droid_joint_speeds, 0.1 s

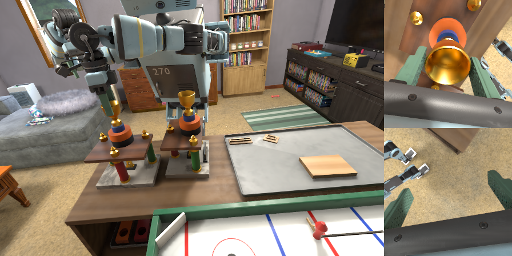R joints 98 61 -36 128 109 -111 8, 361 -266 1140, 12 23 -97, 88 -47 0, 110. L joints 123 -6 -87 48 96 -98 171, 575 -43 1074, 0 0 -100, -90 -45 0, 61. Torso joints 440. Base. Camera 1039 363 1301, -82 -25 -52, -23 97 -10

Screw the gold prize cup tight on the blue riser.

[0.00, 0.00, 0.00, 0.00, 0.00, 0.00, 0.00, 0.00, 0.00, 0.00, 0.00, 0.00, 0.00, 0.00, 0.00, 0.46, 0.000, 0.000, 0.000, 0.00]
